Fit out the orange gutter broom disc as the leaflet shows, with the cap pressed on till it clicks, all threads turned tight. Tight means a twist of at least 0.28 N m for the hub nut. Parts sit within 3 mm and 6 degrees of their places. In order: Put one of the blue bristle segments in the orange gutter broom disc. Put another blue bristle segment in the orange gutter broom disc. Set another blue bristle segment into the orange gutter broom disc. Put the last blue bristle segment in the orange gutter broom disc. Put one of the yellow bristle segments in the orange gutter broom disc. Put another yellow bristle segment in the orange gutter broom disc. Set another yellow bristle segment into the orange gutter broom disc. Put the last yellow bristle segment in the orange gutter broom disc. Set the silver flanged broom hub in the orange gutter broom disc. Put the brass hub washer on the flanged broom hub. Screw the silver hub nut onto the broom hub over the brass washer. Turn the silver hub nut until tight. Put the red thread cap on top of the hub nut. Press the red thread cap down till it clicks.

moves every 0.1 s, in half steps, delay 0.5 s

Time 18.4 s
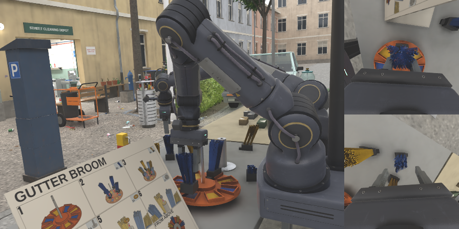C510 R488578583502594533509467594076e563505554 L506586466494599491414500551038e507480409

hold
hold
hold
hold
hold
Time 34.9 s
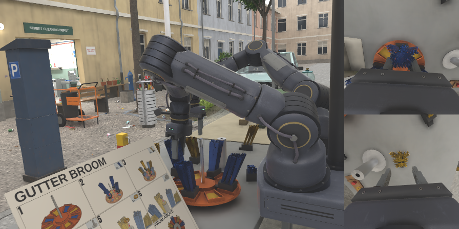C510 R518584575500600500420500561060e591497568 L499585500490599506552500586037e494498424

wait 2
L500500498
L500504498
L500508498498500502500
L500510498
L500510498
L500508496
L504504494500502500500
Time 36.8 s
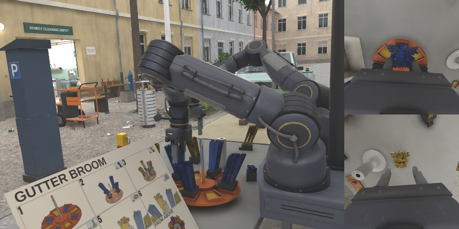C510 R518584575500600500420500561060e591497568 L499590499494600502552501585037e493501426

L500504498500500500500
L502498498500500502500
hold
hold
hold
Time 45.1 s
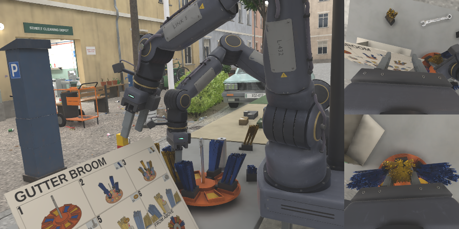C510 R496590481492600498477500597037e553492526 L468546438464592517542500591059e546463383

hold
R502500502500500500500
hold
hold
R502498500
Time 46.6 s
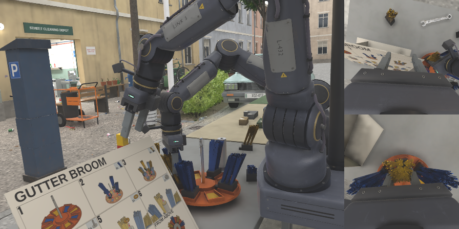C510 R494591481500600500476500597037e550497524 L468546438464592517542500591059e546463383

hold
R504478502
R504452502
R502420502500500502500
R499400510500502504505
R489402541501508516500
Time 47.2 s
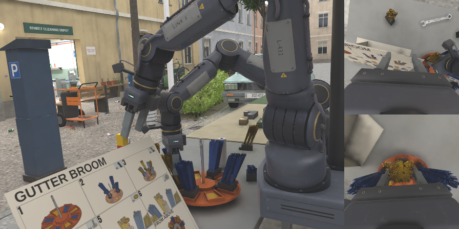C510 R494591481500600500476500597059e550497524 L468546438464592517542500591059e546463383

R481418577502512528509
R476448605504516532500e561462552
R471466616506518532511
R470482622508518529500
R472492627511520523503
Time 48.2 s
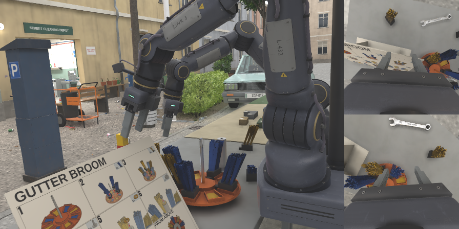C510 R486564511472596508493490599075e569480535 L468546438464592517542500591059e546463383

R484558563516514497500
R490548535510508497500
R493532518
R498514506
hold
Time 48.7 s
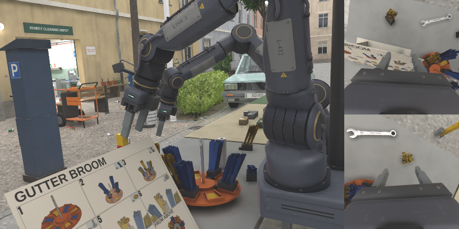C510 R480571542471591530512473595075e568483538 L468546438464592517542500591059e546463383

hold
hold
hold
hold
R502500498
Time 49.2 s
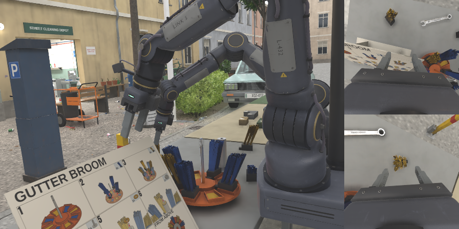C510 R478580549474589537517467593075e561490538 L468546438464592517542500591059e546463383

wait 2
R502498500
hold
R500508504
R493528510502502500500
R487550519
R482566527
R482570531
R484562527500500502500
R489546519500500502477
R493530514
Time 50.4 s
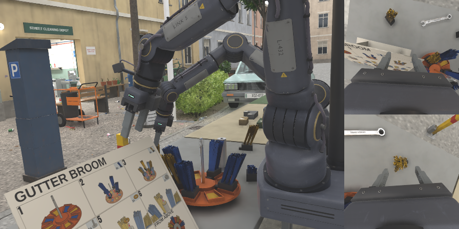C510 R477581549474589537517467593075e560491538 L468546438464592517542500591059e546463383

R496516508
hold
hold
hold
R502498500500500500474
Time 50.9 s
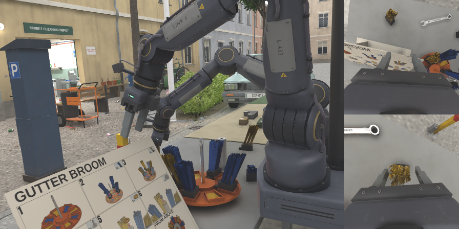C510 R472599556474589538518466592075e553503539 L468546439464592517542500591059e546463383

R502498500
hold
hold
hold
hold
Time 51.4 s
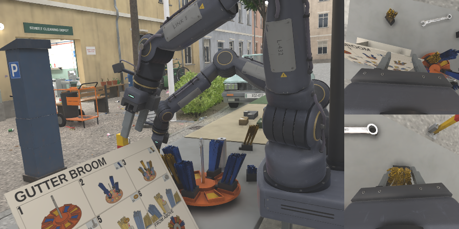C510 R471601557474589538518466592052e552505539 L468546438464592517542500591059e547463383

R502472500 L482496503500502500503
R504442498 L456496505496506502507
R504406494e530454506 L421498507490516503500
R509384487500498500500e538446504 L399502510482526505511
R516370473498494500500 L385512513478532507500
R525370455498492500500 L385526515475534509505
R533378446498492500500 L399548512476534507500
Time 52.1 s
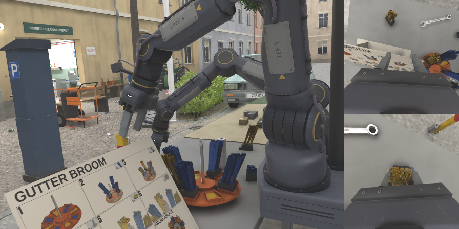C510 R472598557474589538518466592044e552504539 L466546439464592517543500590059e545464382

R538380438498490500500 L409570510476536507500e410578531
R538384434496490500500 L425590507476536507500e422578527
R538382430498490500500 L436600504478534507500
R543390424498490498500 L450594503482530505500
R549402417498488498500 L462580502484524503500
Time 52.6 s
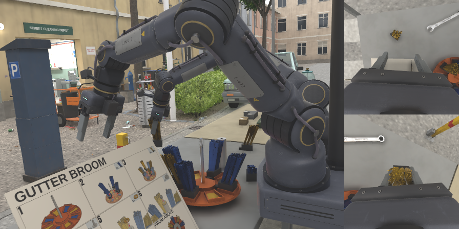C510 R474571552473589536514467593044e563489539 L441549442463592511561515578075e516482378

R556422401496488500500 L474558502490514503500
R563444390496490500500e539470478 L486534499
R565472386498490500500 L496510500500502502500
R570488378498490500500 L500502500
R570498378496490500500
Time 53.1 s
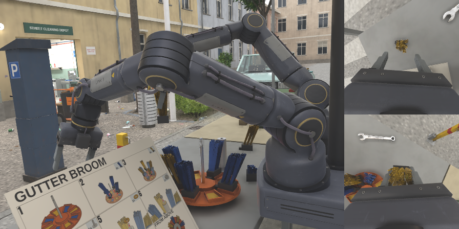C510 R484540532470590531505469595044e576474533 L421574444462593503581531549075e497500386

R570498376496490500500
R570498378496490500500
R569502380498490500500
R569514382498488500500
R563532390496490500500
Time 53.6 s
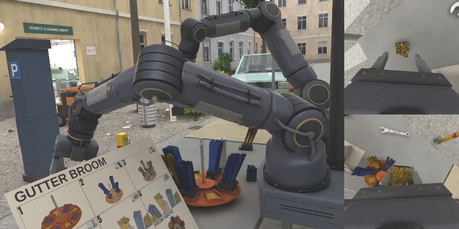C510 R500530504467591526496471596044e587465527 L418581444462592502583534544075e493506389

R549568415496490500500e470506470
R534602442496490500500
R518626473496488500500
R507634490496490500500
R502634500498492500500
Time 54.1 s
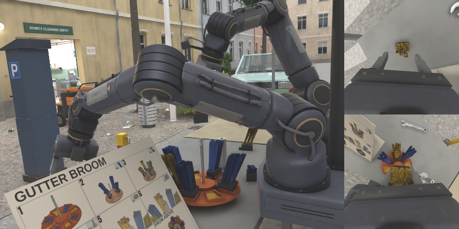C510 R517532473465591521487473595044e590462518 L418581444461592502583534545075e493506389

R502630500498494500500e434538468
R504608500e442536468
R504580502e456530473
R504550502
R504530502
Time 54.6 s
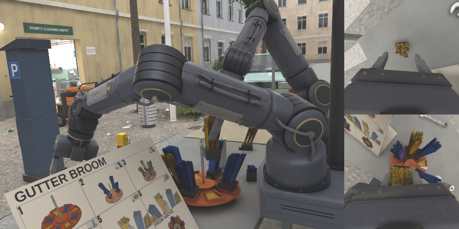C510 R522561462463592515479476595044e580465511 L418581444461592502583534545075e493506389

R502514500
R502506500
hold
hold
L504498500
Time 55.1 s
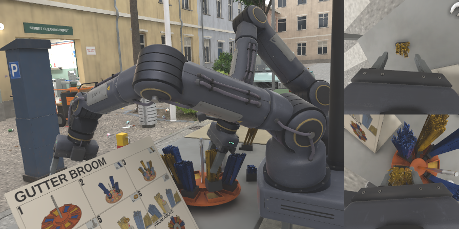C510 R522583462463592514477477595044e567472503 L418581444461592502583534545075e493506389

R502498502
hold
hold
hold
R504498502
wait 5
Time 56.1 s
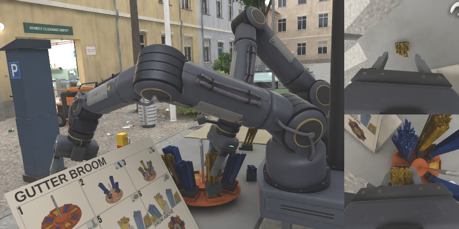C510 R522585462463592514477477595044e565473502 L418581444461592502583534545075e494506389

hold
R502500500
R502504500502500500500
R502508498502498498500
R504510500
R504508502500500500500
R502506508
R500502508
R502502506504500502500
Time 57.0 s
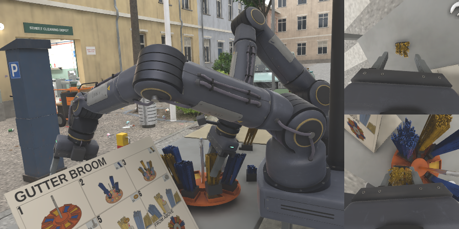C510 R522586462463592514477477594044e565474502 L418581444461592502583534545075e494506389

R504502500508500502500
R504504496510500503500
R502504494510500503500
R504504494508500502500
R504506494508500502500
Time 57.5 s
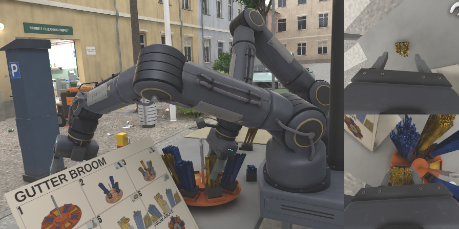C510 R522588463464592514476476594044e564475501 L418581444461592502583534545075e494506389

R504506494506500502500
R504506494504500502500
hold
hold
hold
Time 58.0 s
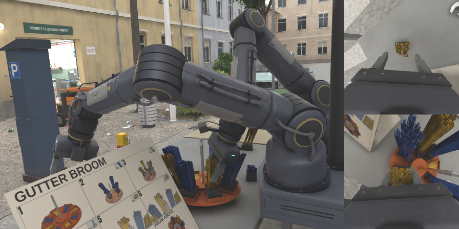C510 R522590462462590521477468592044e563476496 L418581444461592502583534545075e494506389

R502498500500500500500
hold
hold
hold
R502498500500500500522 L494516500
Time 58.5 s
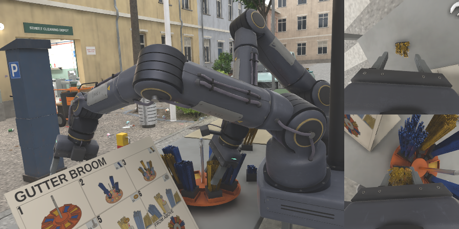C510 R523591461461589524477465591044e562477492 L418581444461592502583534545075e494506389

L486538499
L476562501
L474568502
R504500502 L476566503
L480554501500500500477
L486536501e488540507
L492524502e492528505
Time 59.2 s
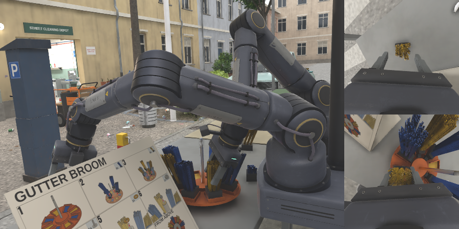C510 R522591461461589524477465591054e562477492 L416586444462592502583534544075e492508389

L498510500
hold
hold
L502498500500500502474
R502498500
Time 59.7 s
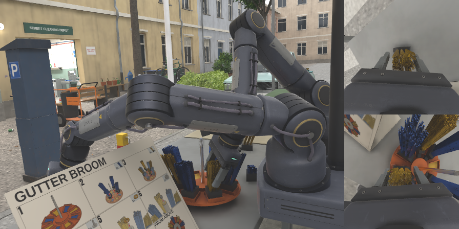C510 R523591461461589524477465591066e562477492 L410600444462593502583533545060e487519393

hold
hold
hold
hold
R512476495 L502472500
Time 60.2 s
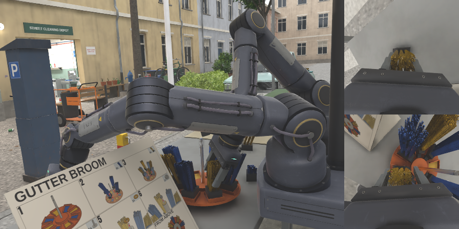C510 R523591461461589524477465591066e562477492 L409601444461592502583534545044e487520394

R525450487 L504442500
R539418478 L510402505500502500500
R547400481 L521380509e521444491
R541402519498506500500 L541368517500502500500
R524426566494516502503 L561376522500504498500
R507460609490530505500 L576382531
R500486626488538507500 L582390533500504498500e543432489
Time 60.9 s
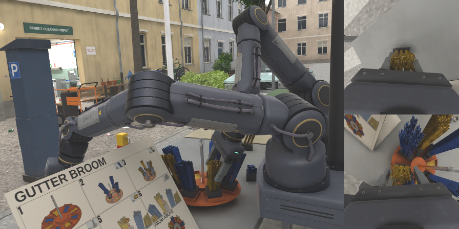C510 R524586459461589524477465591066e565474493 L409596444461592502583534545044e488517393

R504498636485546509500 L588390533500506498500e545436489
R514498633485548509500 L588394531500506498500
R524498634485548511500 L592394534500506498500
R530498632485548511500 L598398536502504498500
R534500630485548511500 L608414541502504496500e548450501
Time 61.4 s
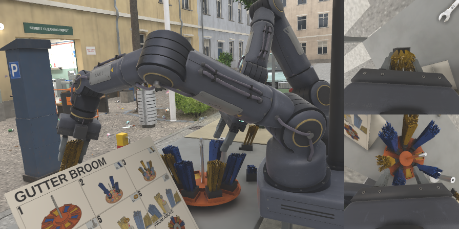C510 R532566469462589524487469594066e582463507 L420566448463593503584533543044e496499391

R536500628487546511504 L616434543500506496500e544458503
R538498627487546511500 L621460548500506498500e542462505
R542498629487548511505 L631478550500504498500e542464507
R550498627487548513500 L637492550502504498500e537470510
R555498620489546513500 L631498550502506496500
